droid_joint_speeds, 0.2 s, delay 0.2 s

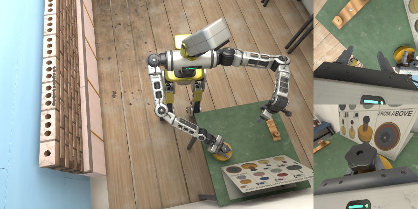R joints 67 -1 -90 58 -140 11 32, 584 198 62, 53 77 -37, 82 -57 0, 37. L joints 106 75 -92 101 -83 102 -106, 401 398 202, 0 0 -100, 74 -67 0, 72. Torso joints 418. Base. Camera 783 -217 1401, -39 -1 -92, 6 100 -3

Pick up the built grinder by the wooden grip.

[0.04, 0.05, 0.05, 0.13, 0.00, 0.10, 0.01, 0.76, 0.01, 0.01, 0.00, 0.02, 0.00, 0.01, 0.01, 0.34, 0.000, 0.000, 0.000, 0.00]
